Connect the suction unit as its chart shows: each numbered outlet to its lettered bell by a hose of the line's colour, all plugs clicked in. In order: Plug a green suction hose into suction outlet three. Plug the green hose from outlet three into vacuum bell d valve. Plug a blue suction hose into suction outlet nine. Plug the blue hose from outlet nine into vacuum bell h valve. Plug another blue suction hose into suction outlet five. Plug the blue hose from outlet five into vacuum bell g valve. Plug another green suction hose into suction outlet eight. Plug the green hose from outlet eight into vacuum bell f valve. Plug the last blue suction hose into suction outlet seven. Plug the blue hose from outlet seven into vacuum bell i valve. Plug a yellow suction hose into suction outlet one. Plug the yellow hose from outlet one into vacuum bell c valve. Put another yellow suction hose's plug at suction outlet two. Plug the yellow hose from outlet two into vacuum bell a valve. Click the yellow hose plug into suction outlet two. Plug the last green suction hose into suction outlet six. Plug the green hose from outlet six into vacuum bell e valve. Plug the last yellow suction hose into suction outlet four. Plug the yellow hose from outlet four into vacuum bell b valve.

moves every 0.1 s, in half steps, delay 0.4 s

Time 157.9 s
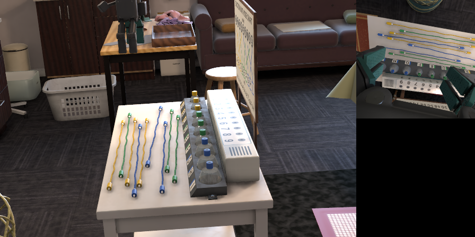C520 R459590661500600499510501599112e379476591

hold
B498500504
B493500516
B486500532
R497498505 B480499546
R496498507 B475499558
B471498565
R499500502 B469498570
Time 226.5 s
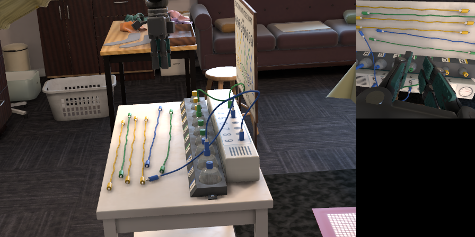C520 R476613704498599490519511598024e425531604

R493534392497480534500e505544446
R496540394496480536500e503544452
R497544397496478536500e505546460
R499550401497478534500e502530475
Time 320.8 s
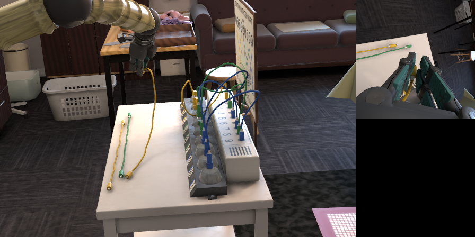C520 R456622738479579558548457576012e429545595

R523472458484474473500
R527472460484476473500
R531472461484476473500e487474494
R534472463484474473500
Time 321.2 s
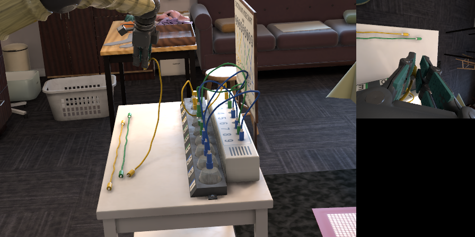C520 R460615730485587547527458587012e426536593

R540476469485474476500
R543478476485476476500
R547480483484476473500
R553482489486474471500
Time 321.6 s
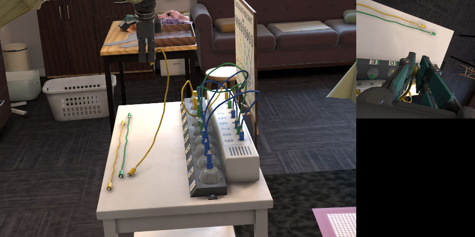C520 R466609720497594533499467594012e422529592

R553488499484474473500e498492528
R558494507486476474500e502498533
R564498519487480477500e506502545
R574500530489484481500e511510555
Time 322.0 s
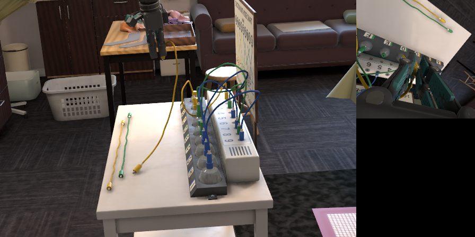C520 R476604713509597523476480595012e420525593

R583508541493490488500e519528568
R592516549499496494500e526544577
R591536551e526558580
R580552546e525562574
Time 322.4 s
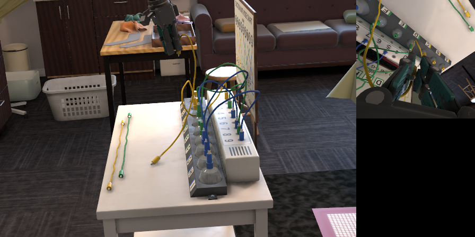C520 R488602714523596516457495590012e421524600

R549564531e518552548
R522562514e513536521
R504540505
R499514502
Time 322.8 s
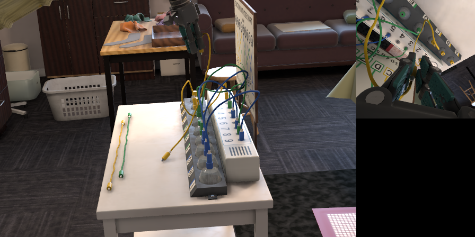C520 R507605724527595514453500588012e426533616

hold
hold
hold
hold
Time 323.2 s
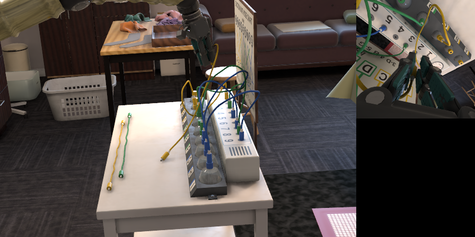C520 R515617728528595515453500588012e429541623

hold
hold
hold
hold
hold
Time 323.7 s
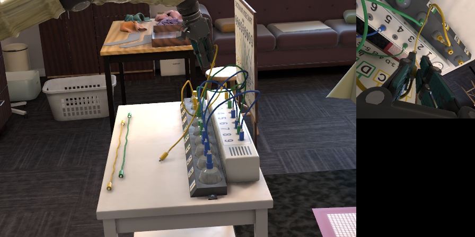C520 R514617728528595515453500588012e429541623

R499538502
R499578502499500497500
R500598500e512538501
R502590501501500496500e513542502
R507586504e514548512
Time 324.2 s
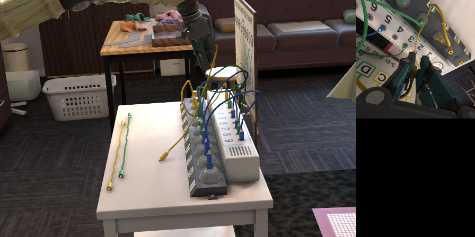C520 R514618728528595515453500588012e429541623

R518580512
R538558523501500498500
R550532529
R545512526
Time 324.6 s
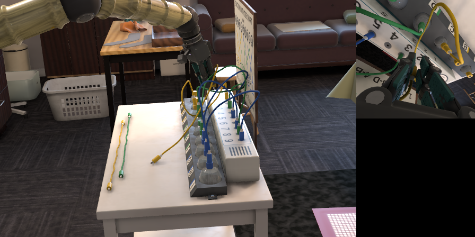C520 R515636728529594515453501588012e431549624

R532506517
R516508508
R506512502
R500516500
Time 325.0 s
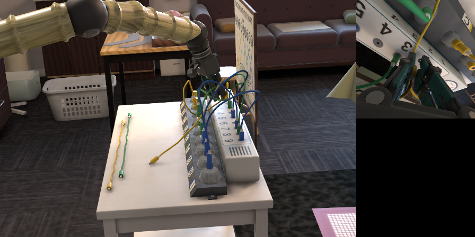C520 R523649733530594515453501588012e433560633

R499518502
R499522502e502514501
R499526502e505522503
R500524500497500505500
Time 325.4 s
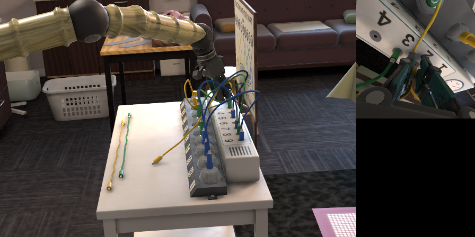C520 R527651734530594515453501588012e433565637

R500522500493500510500
R500526500
R499530502
R498528499499500504500
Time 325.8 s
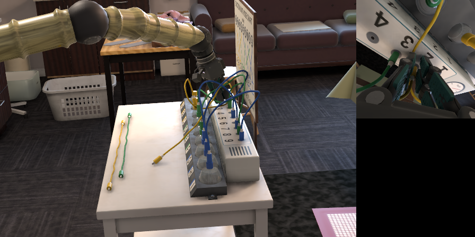C520 R526653734532593516454501589012e433566637

R498526499
R498514499
R498502499
R498500499
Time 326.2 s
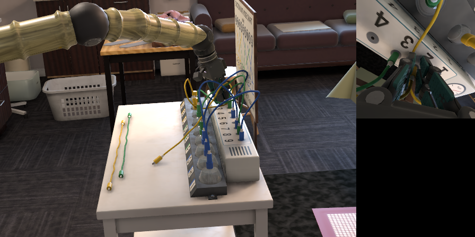C520 R527653735529595513453502588012e433568640

hold
hold
hold
hold
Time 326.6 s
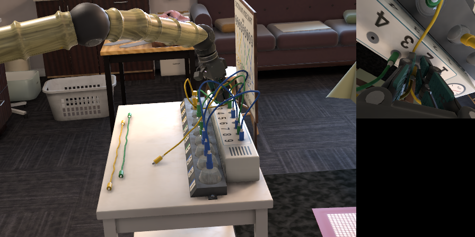C520 R527653735527595513453501588012e433568640

hold
R497500501500500500512
hold
hold
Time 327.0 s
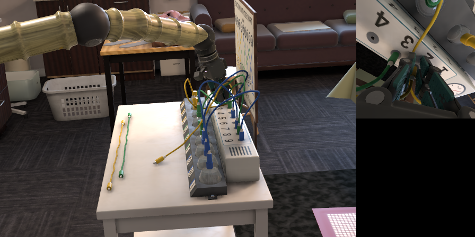C520 R527653735527595513453501588012e433568640

hold
hold
hold
R498500499
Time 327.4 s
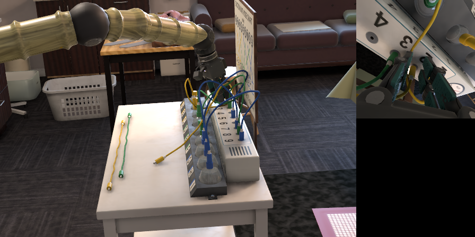C520 R526653735527595513453501588024e433568641

R479486488
R455466477
R448436473e496430437
R451416477e493432442
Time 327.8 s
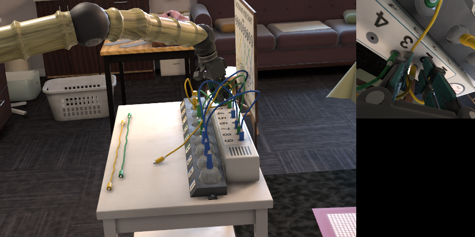C520 R526653735527595513453501588024e433568640

R462404484
R475398491
R483392493e484446480
R486392496e485452483
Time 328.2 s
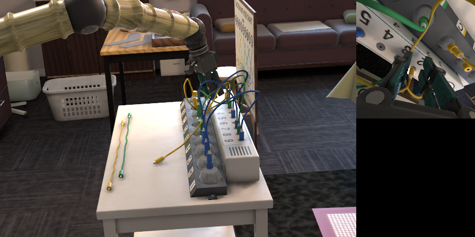C520 R518644730528595513453501588025e433558631

R483396493e482450483
R473398489e479446474
R454410479
R436426469
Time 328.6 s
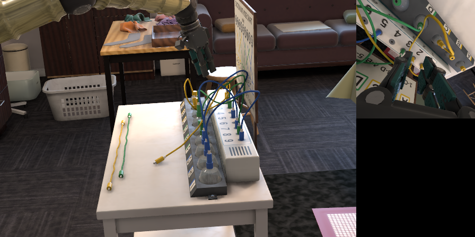C520 R512622728528595513453502588025e430544624

R420454461e473446432
R412478456501500503500e476458424
R412498448498504513500e481472432
R415508441495512526519e487486443
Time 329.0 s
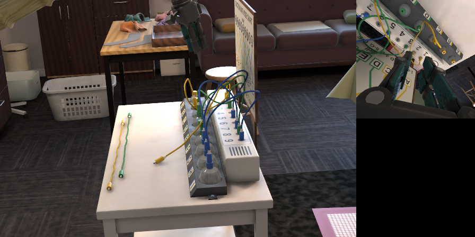C520 R505602724528595513453502588025e425532618

R425522433493516532500e495502446
R439534426492516533500e502514446
R455546417493516536500e507526447
R468554414493518536500e510534449
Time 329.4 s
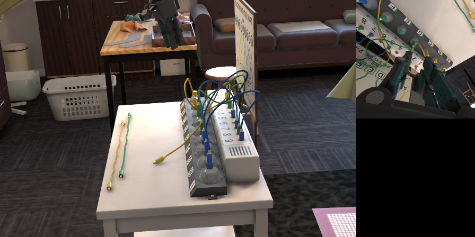C520 R486598714523597512455500590025e420522603

R479558416493518536500e512542453
R484562415491516535500e513546456
R490566414491516535500e515550460
R496568416492516533500e516552462
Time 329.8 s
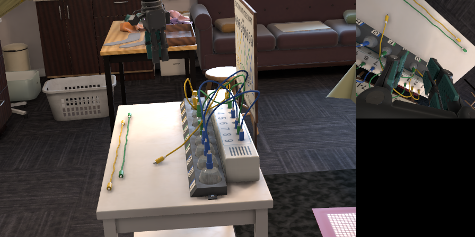C520 R474606697500600506468495594044e419523590

R502570417492516533500e516554469
R507572421492516533500e515556474
R507574428493516532500e518560481
R507580435493516532500e518562488
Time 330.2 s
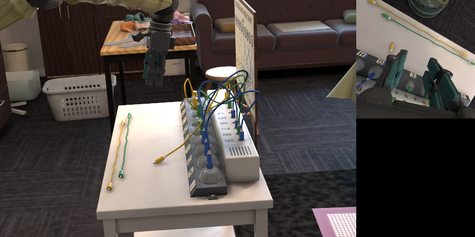C520 R471617681479598502480493598044e421533580

R507588447492516531500e522568503
R507594461492516531500e524572514
R504586479493512524500e521564519
R503570492497508515500
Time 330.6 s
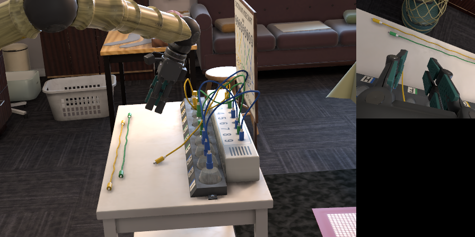C520 R472632664456590502493495600044e424545573

R500540500497504508500
R499514502
hold
hold
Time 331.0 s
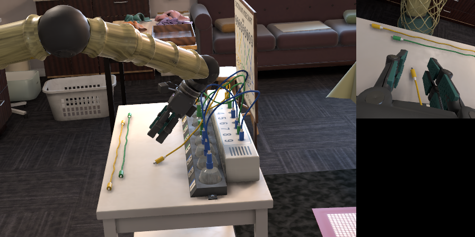C520 R474652655438578504505499600044e429560575

hold
R498506503502488501480
R495514504501474503500
R494518506499468504500
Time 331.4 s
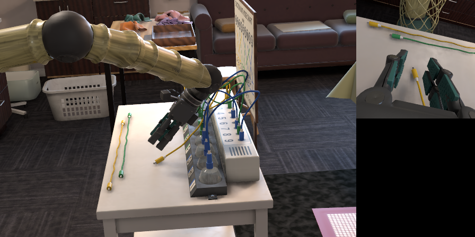C520 R474657655435576504507501600044e431563578

R494518508498468506500
R494518506498468506500e511520541
R494518506499468504500
R496516507499470504500
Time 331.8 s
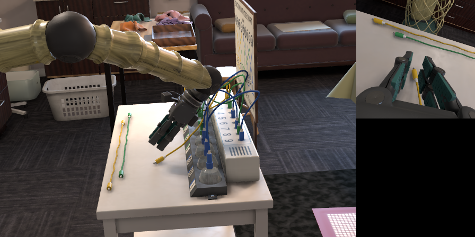C520 R473659655434575496495500600024e432564581

R496518507498472503500
R494528506498482503500
R495536504499492502500
R499534502
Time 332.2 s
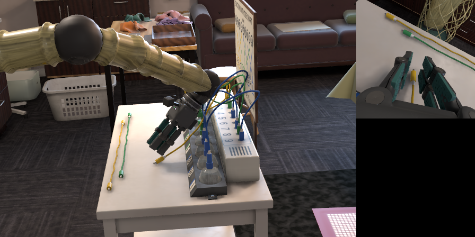C520 R473663656434572480471500596024e434568589

R499524502
R499514502
R499510502e501512496
R499510502501500498490e502512494
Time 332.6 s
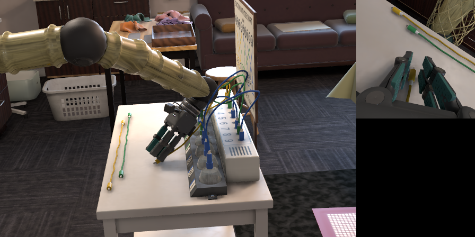C520 R472670657435571472461500592024e436571596

R500510500500500500490e499506494
R498510499500500500481e500502500
hold
hold
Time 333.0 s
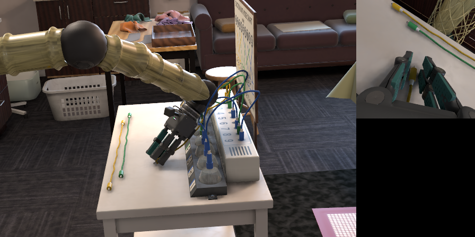C520 R472671657435571472461500592023e436573597

hold
hold
hold
hold
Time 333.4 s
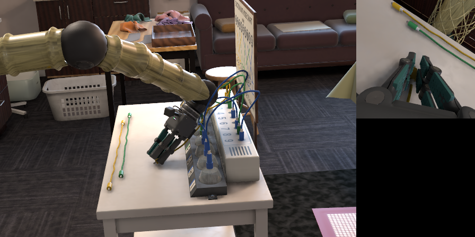C520 R472671657435571472461500592012e436573597

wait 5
R498478518501502496500
R498444539501504491500
R496416557502508482500e493442500
R493410565503510478500e488434497
R493416572504510476500e487434506
R496426582505510474500e488438518
R496438589503510473500e488446528
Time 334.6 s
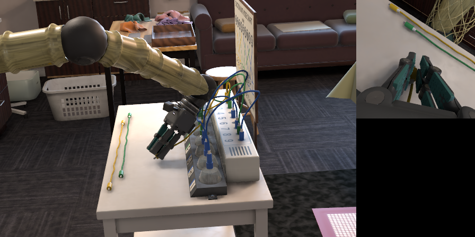C520 R472666661437573473462501592012e435568598

R494446595503510473500e489452541
R493458601505510474500e490458551
R495466605505510474500e490462558
R496478608505510474500e490468565
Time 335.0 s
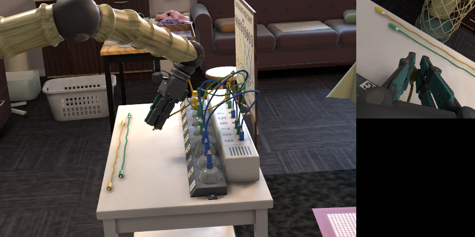C520 R471650674448583478468505595012e433554599

R497486609505510474500e489476570
R496492610503510473500e488480576
R494496609503508473500e486482579
R494498609503508473500e482482582
